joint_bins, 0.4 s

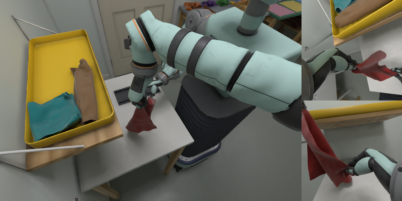R joints 21 20 -42 138 7 -90 126, 428 -22 170, 49 68 -54, 86 -48 17, 0, tips 13 33 105, 18 41 105, 4 39 106. L joints 127 48 -93 92 147 -114 134, 478 79 336, -39 -12 -91, -76 -52 39, 0, tips 13 -41 104, 23 -41 105, 5 -42 107. Torso joints 227. Base. Camera 583 335 709, -26 -53 -80, -91 41 3

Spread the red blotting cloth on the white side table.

140 143 149 141 182 113 105 1 128 128 128 128 128 128 128 128 128 111 155 145 145 115 158 118 0 128 128 128 128 128 128 128 128 128 128 128 128 128
